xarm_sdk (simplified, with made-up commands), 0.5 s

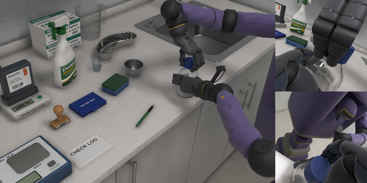R 418 -297 128, -2 0 -100, -61 80 1, 30, tips 4 20 103, 26 66 106, 7 65 106. L 411 -304 59, -15 -87 -48, -99 17 -1, 59, tips 16 -6 106, 26 -80 107, 7 -80 107. Camera 668 676 735, -6 -80 -60, -100 4 5
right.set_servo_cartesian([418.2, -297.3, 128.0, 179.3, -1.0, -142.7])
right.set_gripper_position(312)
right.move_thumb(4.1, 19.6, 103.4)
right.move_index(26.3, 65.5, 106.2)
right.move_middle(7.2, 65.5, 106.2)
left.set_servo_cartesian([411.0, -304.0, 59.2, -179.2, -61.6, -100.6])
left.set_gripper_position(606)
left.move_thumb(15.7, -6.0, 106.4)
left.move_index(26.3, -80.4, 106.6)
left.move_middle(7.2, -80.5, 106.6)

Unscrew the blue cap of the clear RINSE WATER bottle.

right.set_servo_cartesian([416.9, -298.5, 128.1, 179.7, -0.9, -101.9])
right.set_gripper_position(161)
right.move_thumb(25.4, 61.3, 82.5)
right.move_index(26.3, 30.5, 89.2)
right.move_middle(7.2, 45.9, 99.8)
left.set_servo_cartesian([412.3, -299.9, 57.8, -180.1, -61.8, -111.7])
left.set_gripper_position(449)
left.move_thumb(16.5, -52.7, 93.6)
left.move_index(26.3, -44.8, 97.9)
left.move_middle(8.2, -61.0, 104.7)
